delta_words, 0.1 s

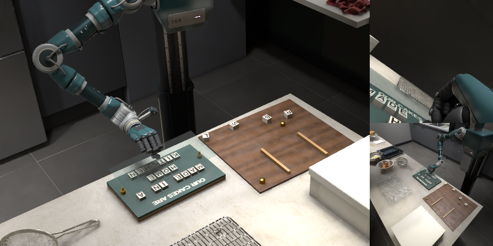R -166 1189 1526, 39 69 -61, 37 -73 -58, 0, tips 18 30 111, 21 31 84, 5 30 84, -10 40 66, -21 39 60. Base. Camera 1268, -4 57 82, 100 7 0

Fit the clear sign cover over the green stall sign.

R left 4 down 3 tipaway 0 open 1t499507495i500500504m500500503r500500500l500500499
